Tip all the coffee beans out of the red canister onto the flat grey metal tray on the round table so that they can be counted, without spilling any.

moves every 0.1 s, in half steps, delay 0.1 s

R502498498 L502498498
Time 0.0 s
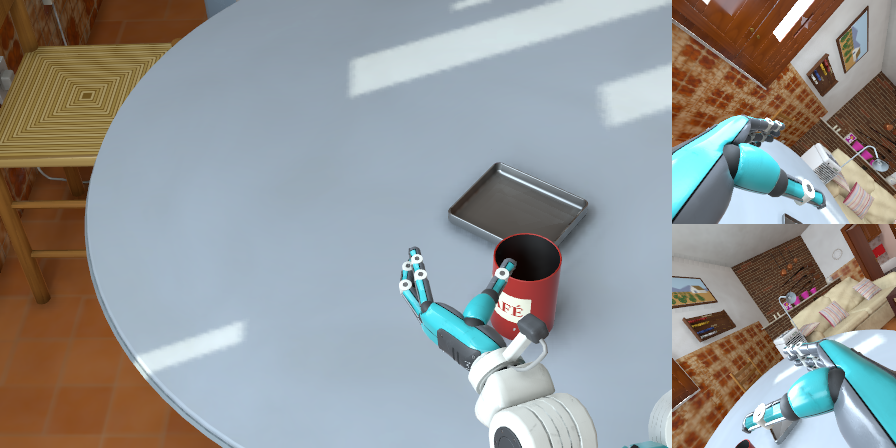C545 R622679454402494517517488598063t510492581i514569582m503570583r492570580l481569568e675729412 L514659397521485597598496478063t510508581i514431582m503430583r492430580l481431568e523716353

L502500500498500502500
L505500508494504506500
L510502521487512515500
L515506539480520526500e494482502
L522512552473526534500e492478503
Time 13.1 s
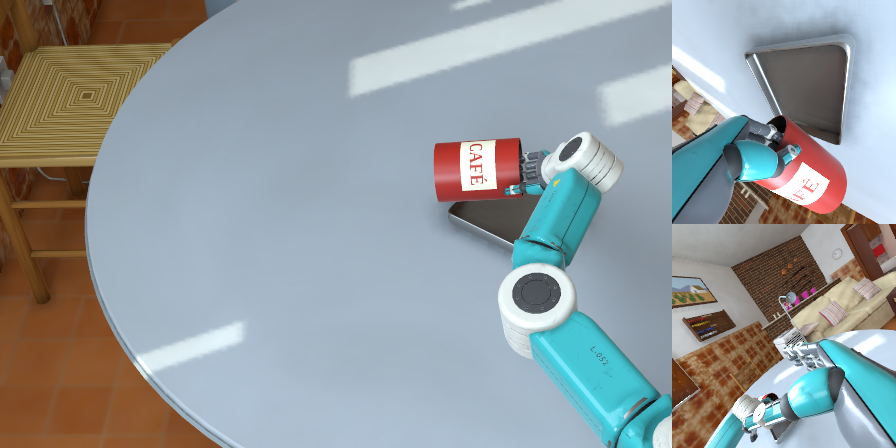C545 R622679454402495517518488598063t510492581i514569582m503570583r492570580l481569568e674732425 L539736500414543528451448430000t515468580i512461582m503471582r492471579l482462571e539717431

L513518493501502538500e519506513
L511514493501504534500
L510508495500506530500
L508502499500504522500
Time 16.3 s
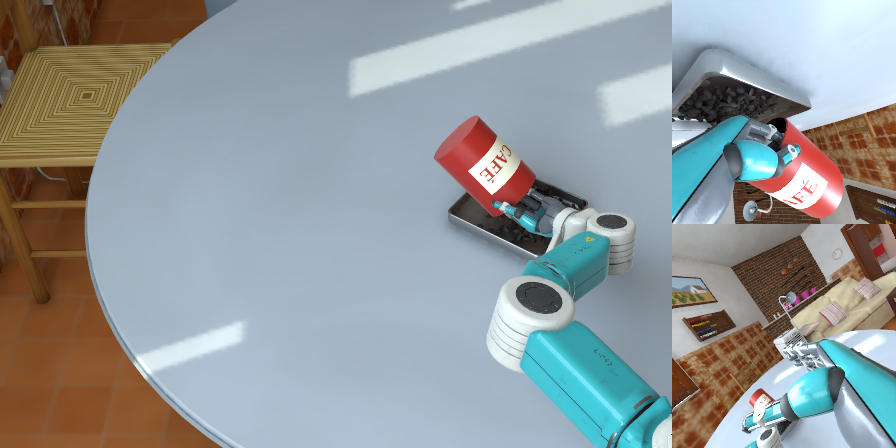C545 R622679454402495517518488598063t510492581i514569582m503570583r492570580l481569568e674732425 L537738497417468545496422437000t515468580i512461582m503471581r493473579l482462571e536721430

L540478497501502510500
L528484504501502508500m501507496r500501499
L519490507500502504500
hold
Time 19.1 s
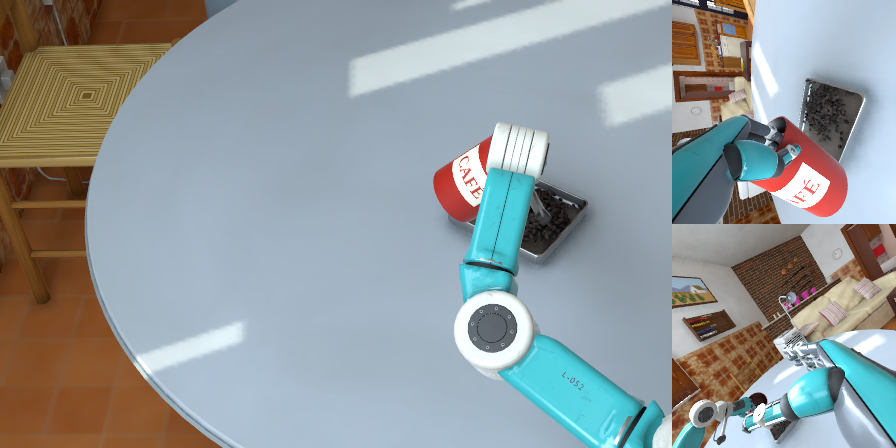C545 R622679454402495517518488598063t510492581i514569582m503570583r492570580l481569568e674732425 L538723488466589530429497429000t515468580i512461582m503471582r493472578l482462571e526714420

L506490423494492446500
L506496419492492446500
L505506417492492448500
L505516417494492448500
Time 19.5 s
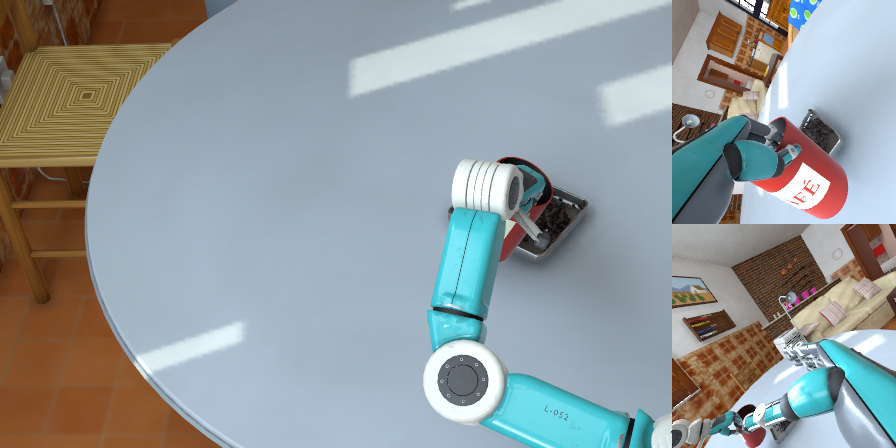C545 R621679454402495517518488598063t510492581i514569582m503570583r492570580l481569568e674732425 L539721472502597525437521425000t515468580i512461582m503471582r493472578l482462571e517718406

L504530425494494454500
L503544438495494464500m501507495r500501500
L503546460498496476500
L502538480499498488500
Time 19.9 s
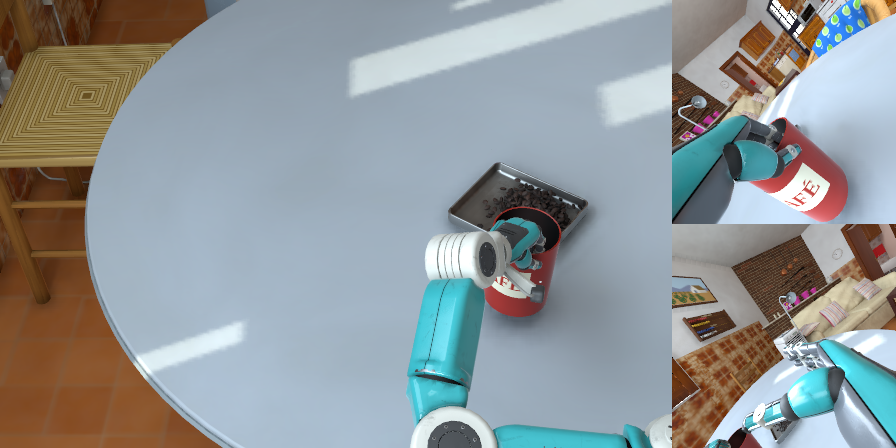C545 R621679454402495517518488598063t510492581i514569582m503570583r492570580l481569568e674732425 L541727457532592523451537421000t515468580i512461582m503472582r493472578l482462571e513717385

L501526492m501507494r500501499
L502514496500500498500
L502504498
hold
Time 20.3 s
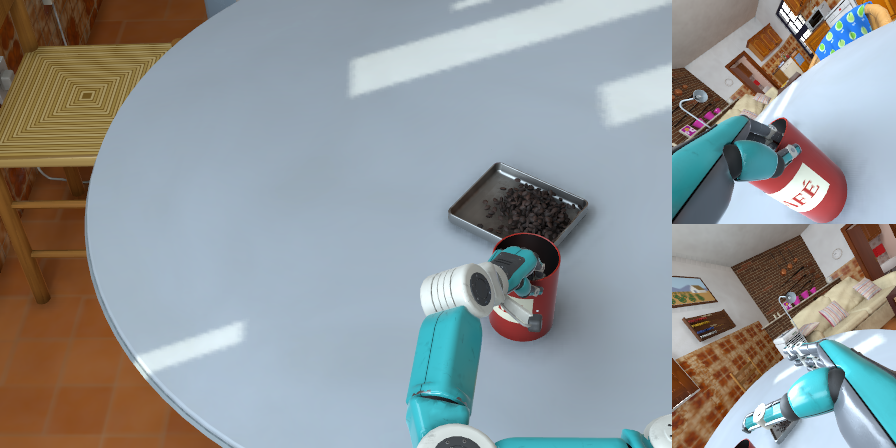C545 R621679454402495517518488598063t510492581i514569582m503570583r492570580l481569568e674732425 L541733454537590523454539420000t515468580i512461582m503472581r493472578l482462571e513716381

hold
Lt496482489i501515493m501505497
L502502498t497494497i501505498m500502499
Lt500501500i500499500m500499500r500499500l500499500
Lt499504500i500497500m500497500r500496500l500497500
Lt499505500i499495500m500495500r499495501l500494500
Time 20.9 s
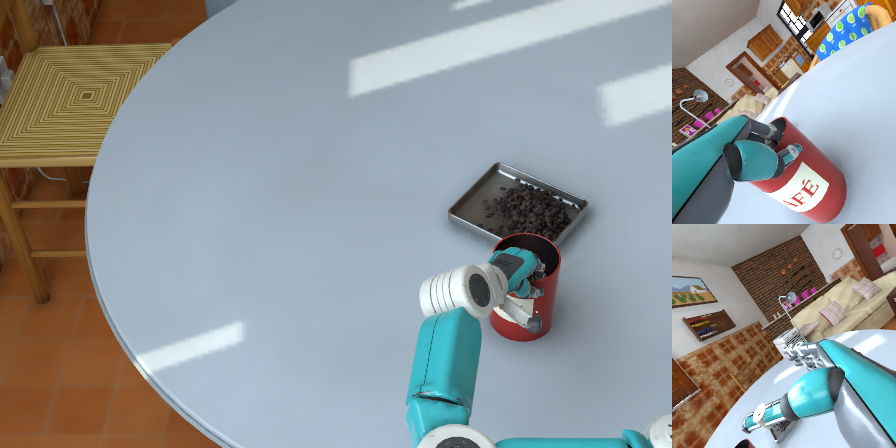C545 R621679454402495517518488598063t510492581i514569582m503570583r492570580l481569568e674732425 L541734454538590523454540421000t517469580i512459582m502471581r493471578l482462571e513716381

Lt496521502i500483500m500475502r499481502l500487501
Lt494523502i501482500m500481502l500488501
Lt495516501i502491500m501485500r500487501l500491500
Lt497506500i502503500m500495500r500491500l500496500
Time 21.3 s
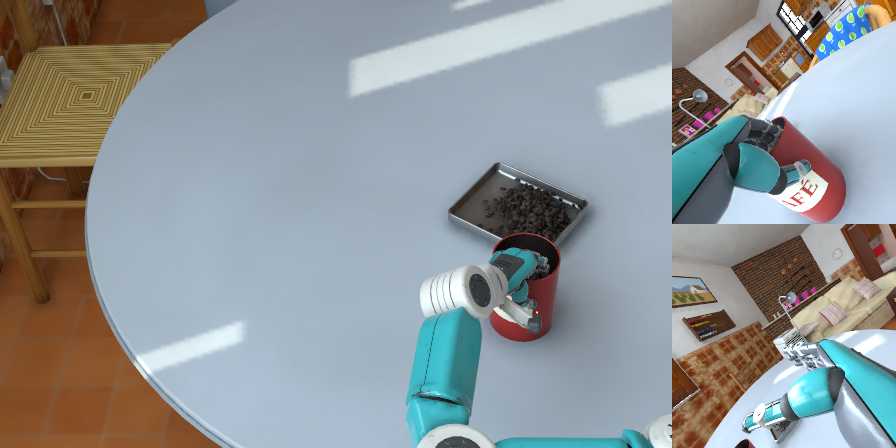C545 R621679454402495517518488598063t510492581i514569582m503570583r492570580l481569568e674732425 L541734454537590523454539421031t512488582i512442583m502451583r492454580l482449572e513717381

Ll500498500
L502496498t499503500i500501500m500496500r500493500l500496500
L502484498
L500468498t500505500i500495500m500495500r500494500l500496500
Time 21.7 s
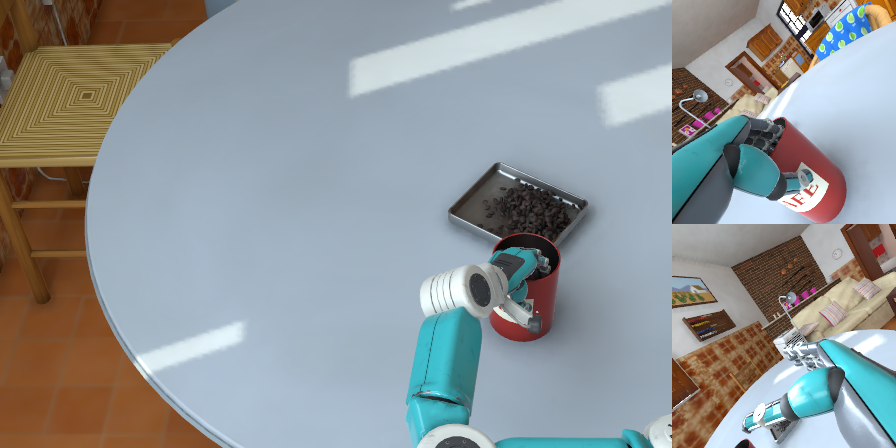C545 R621679454402495517518488598063t510492581i514569582m503570583r492570580l481569568e674732425 L541733454537590523454539421036t510492582i514446583m502446583r492446580l482444572e513716381

L498450496t500515499i500485499m500485500r500484500l500488496
L497436492r500486500
L493432487504500494500l500492496
L488436481509500487500
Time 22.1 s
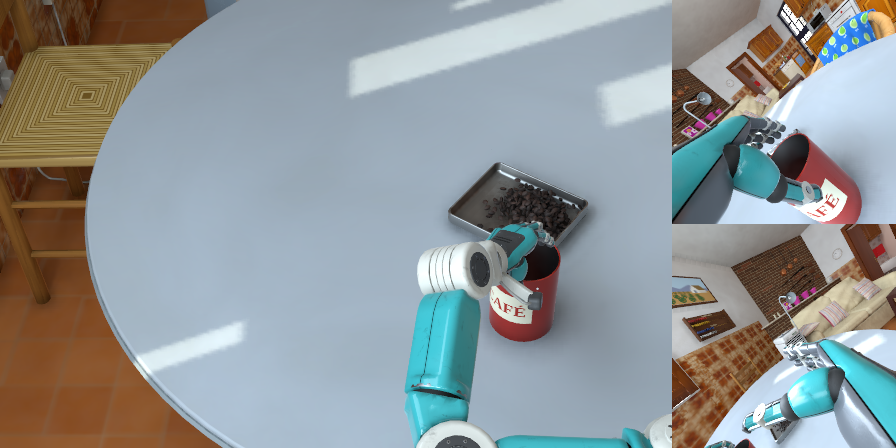C545 R621679454402495517518488598063t510492581i514569582m503570583r492570580l481569568e674732425 L540722454538590523454540421063t510505581i514432582m503432583r492431580l482433569e513716383

L482448475513500481500
L478462474514500477500m500499500e500508476
L476474470514500477500
L475482468512500479500
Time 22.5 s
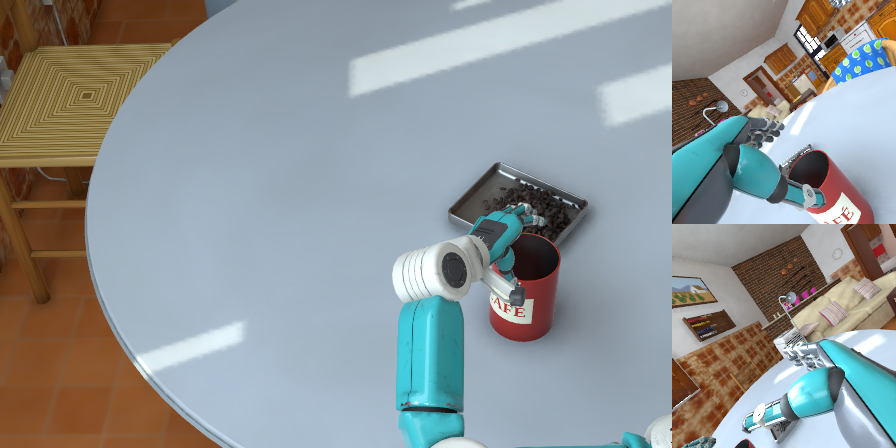C545 R621679454402495517518488598063t510492581i514569582m503570583r492570580l481569568e674732425 L536712449550581531461553425063t510507581i514431582m503430583r492430580l482433569e513716379

L480490472509500485500
L484496479
L491498489
hold
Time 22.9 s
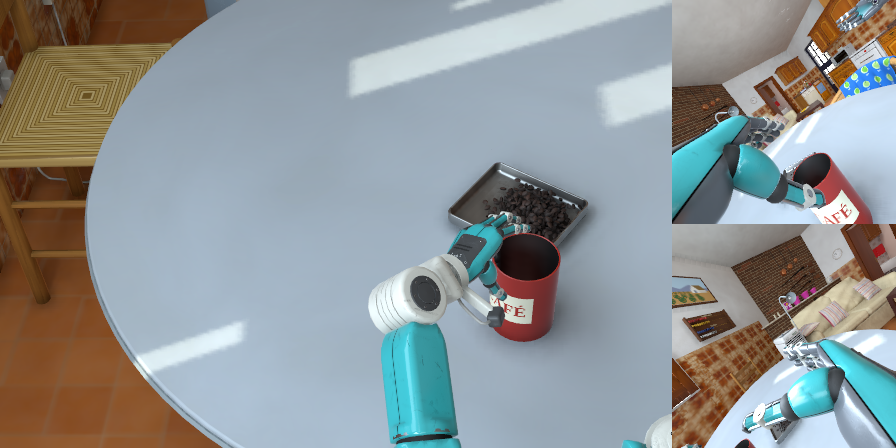C545 R621679454402495517518488598063t510492581i514569582m503570583r492570580l481569568e674732425 L532710444557574535466560428063t510507581i514431582m503430583r492430580l482433568e514718373

hold
hold
hold
hold
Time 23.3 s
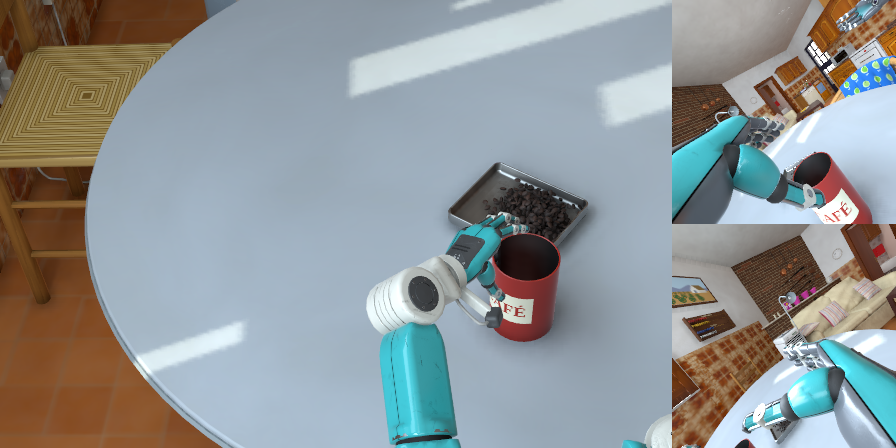C545 R621679454402495517518488598063t510492581i514569582m503570583r492570580l481569568e674732425 L532710444557574535466560428063t510507581i514431582m503430583r492430580l482432568e514718373

hold
hold
hold
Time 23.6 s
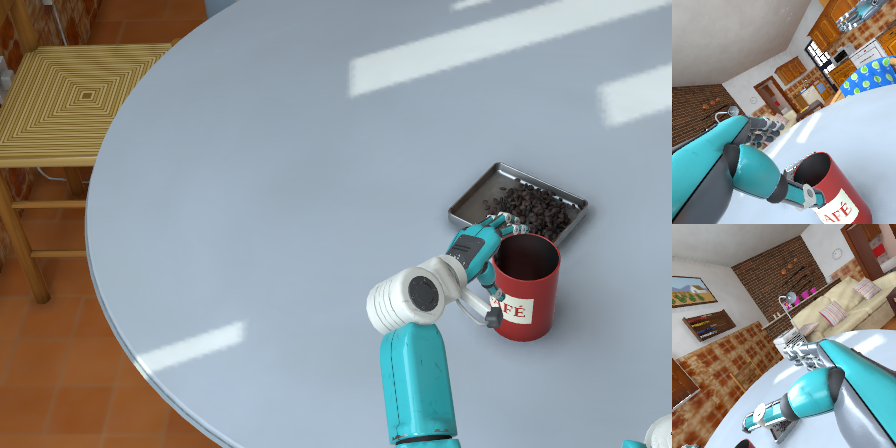C545 R621679454402495517518488598063t510492581i514569582m503570583r492570580l481569568e674732425 L532710444557574535466560428063t510507581i514431582m503430583r492430580l482432568e514718373

hold
hold
hold
hold
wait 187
done
